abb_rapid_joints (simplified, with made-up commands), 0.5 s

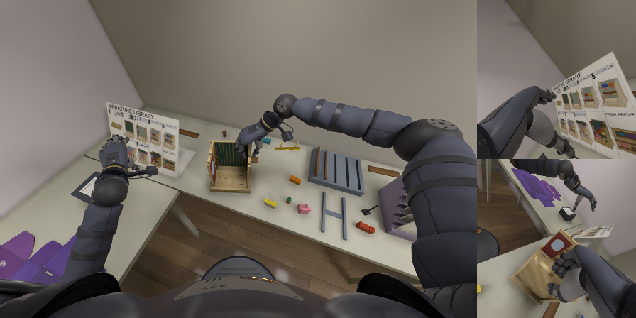R joints 83 33 -93 88 112 -56 -50, 518 -39 192, 0 0 -100, -11 99 0, 24, tips 15 27 125, 21 67 126, 4 66 125, -12 67 121, -27 68 109. L joints -12 27 8 130 -16 -54 42, 500 398 215, 58 27 -77, -69 -32 -64, 96, tips 15 12 123, 21 -106 124, 4 -106 125, -13 -107 122, -28 -104 102. Torso joints 743. Base. Head 0 52. Camera 126 0 667, 61 0 -79, 0 -100 0
T_ROB_R: MoveAbsJ [83.3,32.5,-93.4,88.3,112.3,-56.3,-50.1], v10, fine, tool0;
T_ROB_R: g_MoveTo 24.4;
T_ROB_R: Set_thumb [14.8,26.9,124.5];
T_ROB_R: Set_index [20.7,66.5,125.7];
T_ROB_R: Set_middle [3.8,66.1,124.9];
T_ROB_R: Set_ring [-12.4,66.9,121.2];
T_ROB_R: Set_little [-27.2,68.5,109.1];
T_ROB_L: MoveAbsJ [-12.2,26.6,8.3,130.3,-15.7,-54.0,41.9], v10, fine, tool0;
T_ROB_L: g_MoveTo 96.0;
T_ROB_L: Set_thumb [15.0,12.0,123.1];
T_ROB_L: Set_index [21.1,-105.7,124.2];
T_ROB_L: Set_middle [4.0,-106.2,125.3];
T_ROB_L: Set_ring [-12.6,-106.9,121.5];
T_ROB_L: Set_little [-28.2,-104.4,102.2];
Set_torso [742.7];
Set_base [0.0,0.0,0.0];
Set_head [0.1,52.0];

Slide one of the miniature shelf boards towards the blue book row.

T_ROB_R: MoveAbsJ [87.3,33.2,-92.2,89.7,114.4,-59.3,-47.9], v100, fine, tool0;
T_ROB_R: Set_thumb [14.8,26.4,123.7];
T_ROB_R: Set_middle [3.3,65.5,124.8];
T_ROB_R: Set_ring [-12.4,66.3,121.2];
T_ROB_R: Set_little [-27.1,68.7,109.2];
T_ROB_L: MoveAbsJ [-12.4,26.3,8.2,130.0,-16.2,-53.4,42.1], v10, fine, tool0;
Set_torso [746.2];
